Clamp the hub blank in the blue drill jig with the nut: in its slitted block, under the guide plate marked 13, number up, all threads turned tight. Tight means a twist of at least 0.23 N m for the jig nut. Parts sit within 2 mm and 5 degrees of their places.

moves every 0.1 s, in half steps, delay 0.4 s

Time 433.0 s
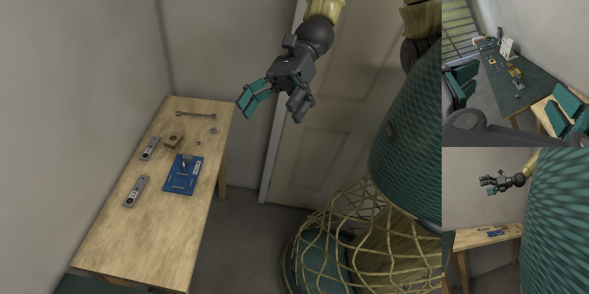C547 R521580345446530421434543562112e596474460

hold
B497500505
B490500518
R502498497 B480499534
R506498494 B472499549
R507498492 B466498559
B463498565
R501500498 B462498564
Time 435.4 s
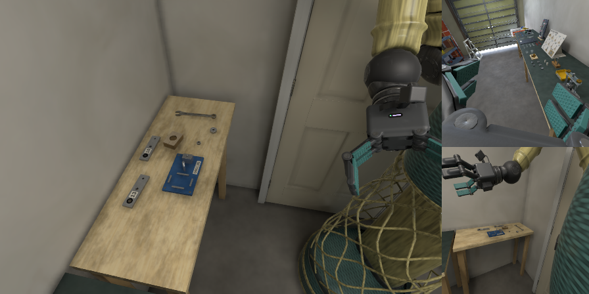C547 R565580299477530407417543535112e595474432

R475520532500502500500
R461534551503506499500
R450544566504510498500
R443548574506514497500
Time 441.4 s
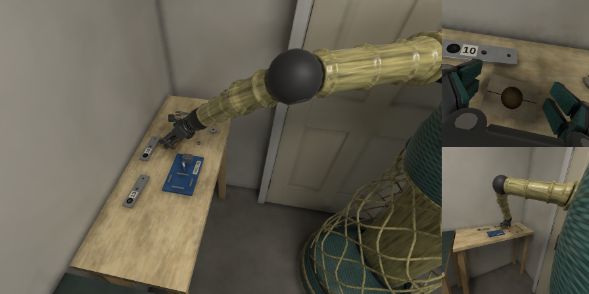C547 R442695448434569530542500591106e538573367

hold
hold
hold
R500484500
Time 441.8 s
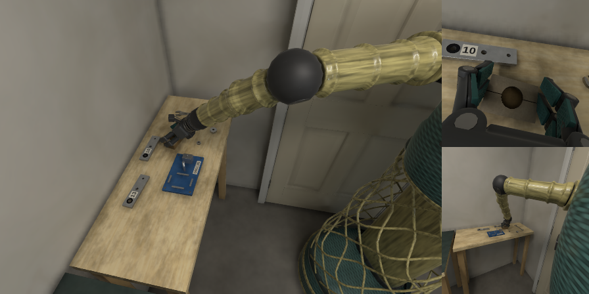C547 R442695448435569530542500591079e538572367

R501466498
R500442496500490500500
R502426492500480500500
R503426488500470500500
R504434481498464499500
R505442475498462499500e507446520
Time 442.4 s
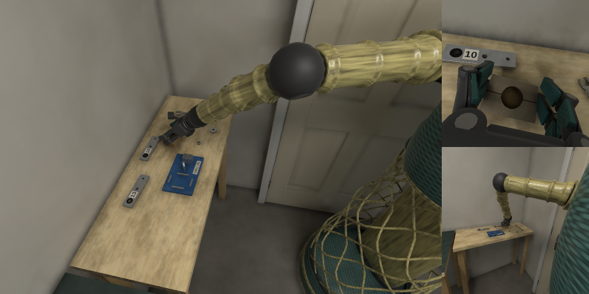C547 R442691448434569530541500591079e539569367

R506446469500462500500e508454514
R507450460500462500500e509456512
R510456455500460500500e510458510
R513464450500460500500e509468505
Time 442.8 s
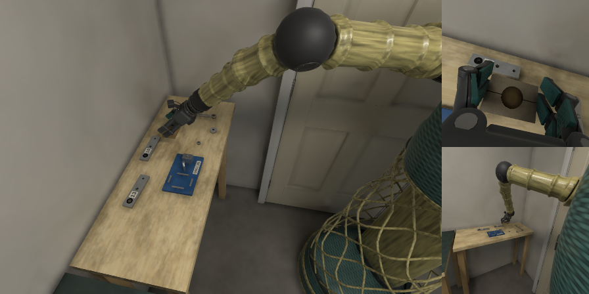C547 R443675445429569514519500598079e540554370

R513470445498460499500e508476502
R514476441498462499500e507482500
R515484439500462500500e505488499
R516488437500460500500e504492498
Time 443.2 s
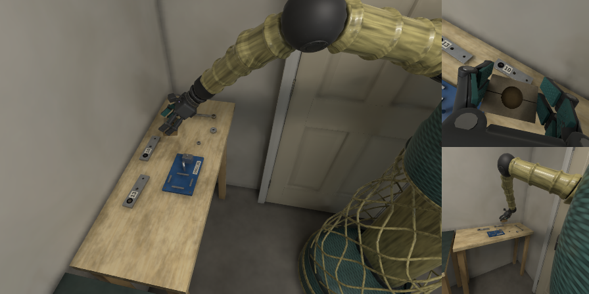C547 R444666437428569496494499600079e542545372

R516494437498460499500e501498498
R516500437498462499500e499502497
R516504437500462500500e500504496
R516506437500460500500e499510495
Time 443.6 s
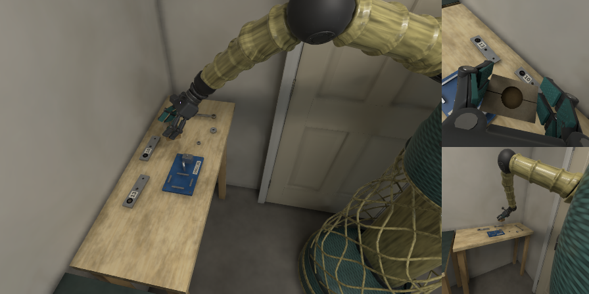C547 R447661425432569476466499594079e544541371

R517510438500460500500e496516495
R516516440500462500500e493522496
R515522442498462499500e492526498
R517530447498462499500e488534500
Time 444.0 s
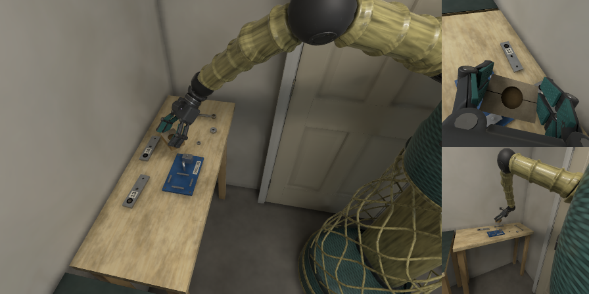C547 R451661412442570458441500581079e544540370

R515536453500462500500e487538502
R512542459500462500500e483548506
R510550467500462500500e482552511
R509558477500466500500e478560517
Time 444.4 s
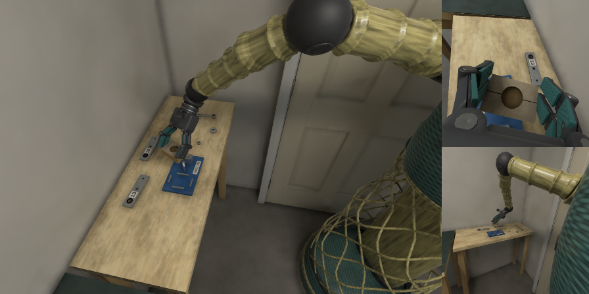C547 R455665397459570441418500557079e543545369

R507562483499472502500e480560518
R505554491499482502500e486550513
R502544497500492500500e491540508
R501530498
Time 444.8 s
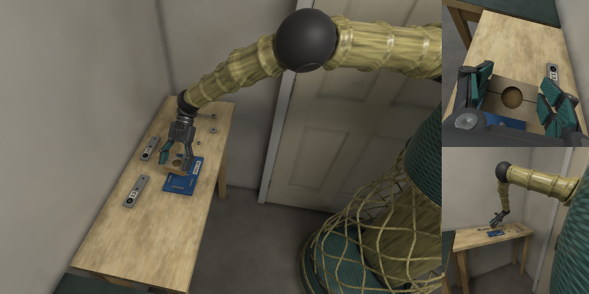C547 R458676389478570432405500531079e540555370

R501516498
R502506501
R502502501
hold
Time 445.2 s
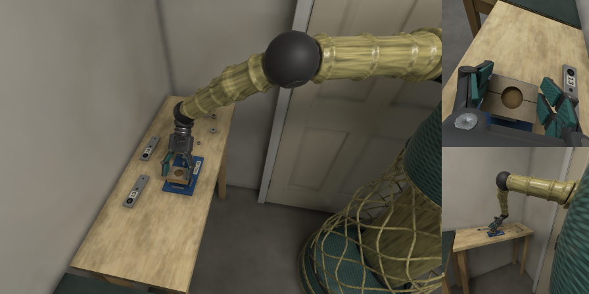C547 R458687387486569429402500520079e537566373

hold
R501498498502500501500
R502500497510500503500
R504504493518500506500
R504504493513500505500
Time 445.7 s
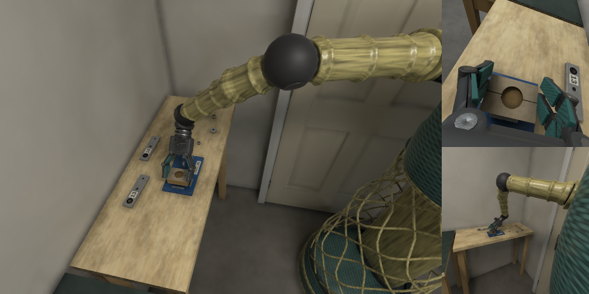C547 R458689387486569430402500520079e536568374

R503504495508500502500
R501504498
R501504498
R501502498
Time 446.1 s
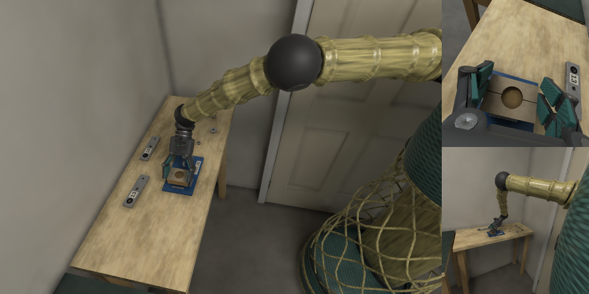C547 R458689387484574434402496520079e538567369

R502502497
R501502498494500499500e495510509
R501504503489500496500
R500508504487500495500
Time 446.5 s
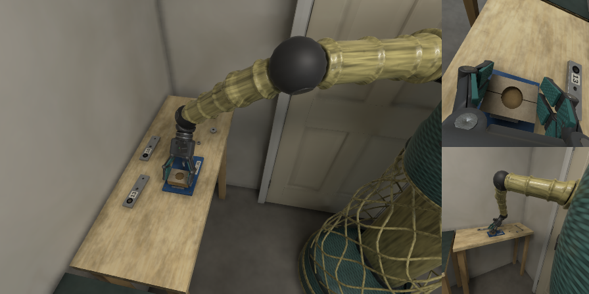C547 R459690386483576437402495520079e539567367

R500508504489500496500
R501506503492500498500
R500508500
hold
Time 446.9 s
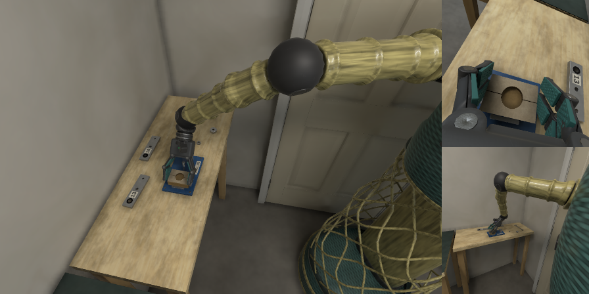C547 R459691386484573434402497520079e538568370

hold
R500500500
hold
hold
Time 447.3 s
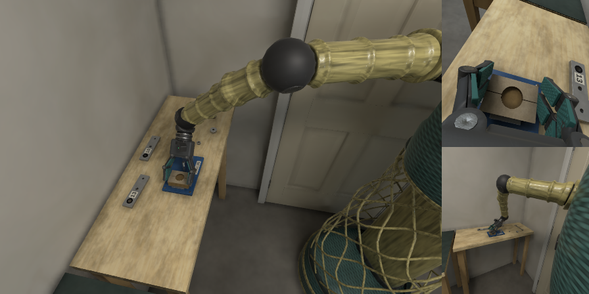C547 R459692387486569429402500520079e536570374

hold
hold
hold
R501500498500500500511
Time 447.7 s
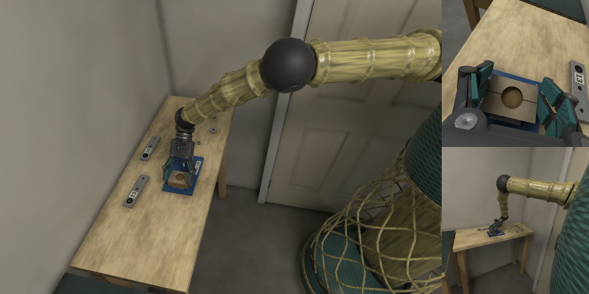C547 R458692387486569429402500520079e536570374

hold
R500500500
hold
R500492500
R501476498
R504454505500502500500
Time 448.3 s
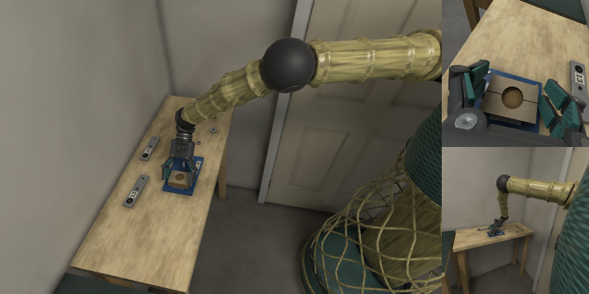C547 R459693387485569429402500520090e536570374

R511432520501508498500e514442487
R520432542503518499468e516436488
R528448563503528499500e513438501
R534466577502536497500e508450509
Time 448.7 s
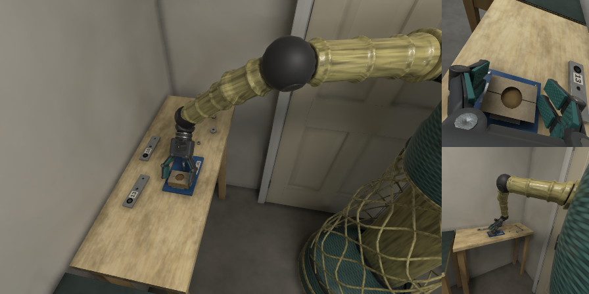C547 R458692387486569429402500520090e536568374

R535482583502538497500e505460515
R537492584502538497500e503468518
R539496585502536497500e501476522
R539498585502536497500e500480523
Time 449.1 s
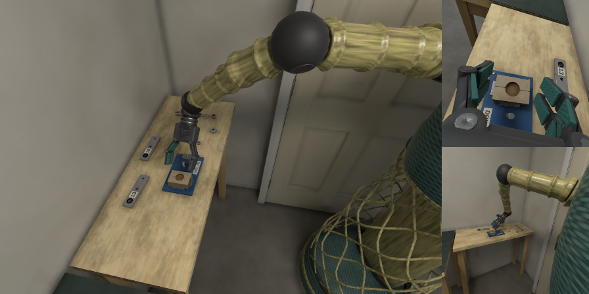C547 R461678393478570432405500530079e539555373

R537500584504538498500e500484521
R537504584504538498500e499486522
R539506585503538499500e496490528
R539510585503538499500e495496529
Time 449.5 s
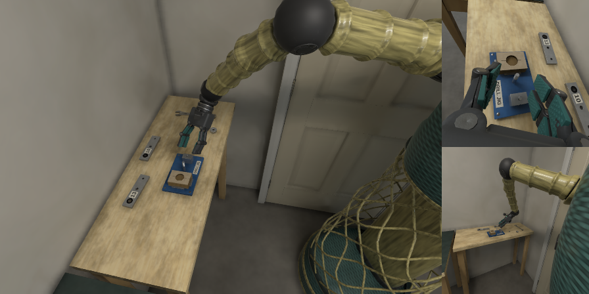C547 R470675414460572443419501559058e540548377

R537516584502538497500e493502528
R537522584502538497500e491510527
R536528581504536498500e489516526
R535534576504532498500e488522528
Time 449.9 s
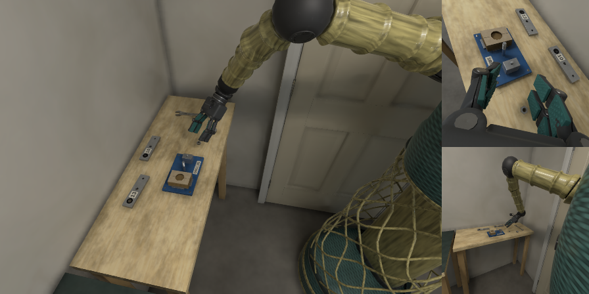C547 R477675431448573456436501577058e539544383

R529536565501526498500e487528530
R524534551501518498500
R514524531
R508514514
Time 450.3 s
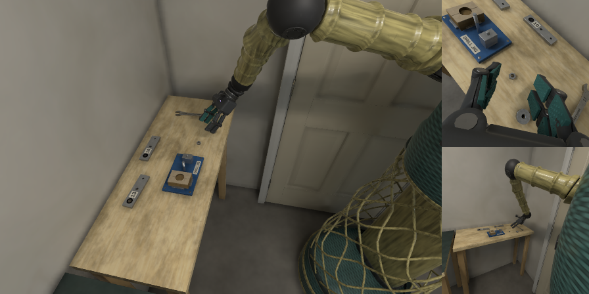C547 R485679450439574473461501592058e537546389

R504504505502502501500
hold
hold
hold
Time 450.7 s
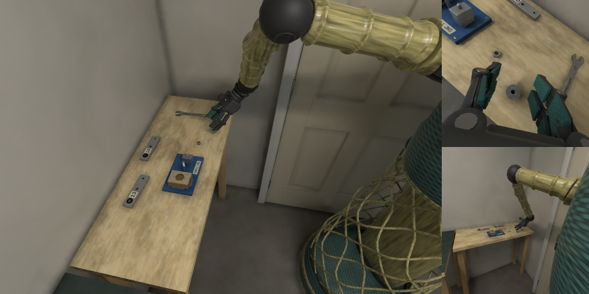C547 R491687464436575484477500597058e535552396

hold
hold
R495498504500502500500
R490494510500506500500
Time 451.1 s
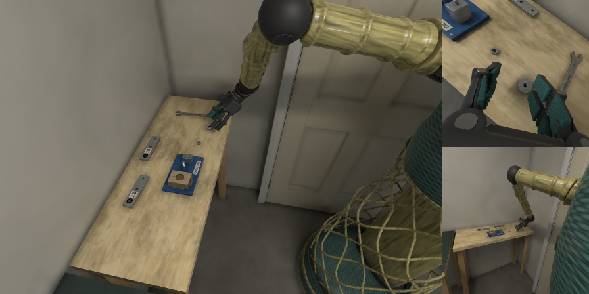C547 R492688464436575486478500598058e535552396

R484494516500514500500
R480494523500520500500
R476496525499524502500e500498500
R475498527501526503500e499502497
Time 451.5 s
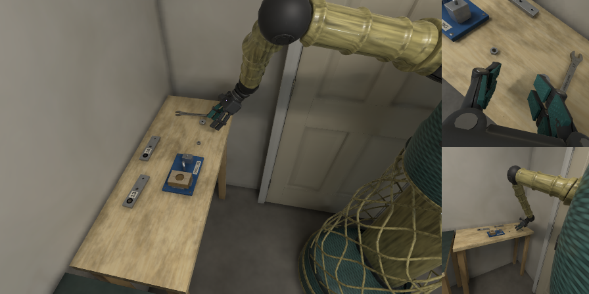C547 R491688465436575486478500598058e535552396

R477500524502524501500e500502496
R482502519500518500500e499504497
R488504514500512500500e498506499
R491504511502508501500
